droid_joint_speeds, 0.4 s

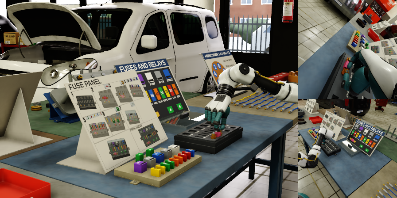R joints 24 29 89 60 -80 -44, 537 -311 60, 10 10 -99, 68 72 14, 7, tips 18 31 107, 18 63 108, 7 43 74, -10 40 66, -22 39 60. Torso joints 398. Base. Camera 1089 1041 457, -21 -96 -19, -98 21 1

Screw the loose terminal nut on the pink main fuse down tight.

[0.74, -0.20, -1.12, 0.05, -0.89, -1.45, 0.93, 0.000, 0.000, 0.000, 0.000, 0.000, 0.000, 0.000, 0.000, 0.000, 0.000, 0.000, 0.000, 0.000, 0.000, 0.000, 0.000, 0.000, 0.000, 0.000]
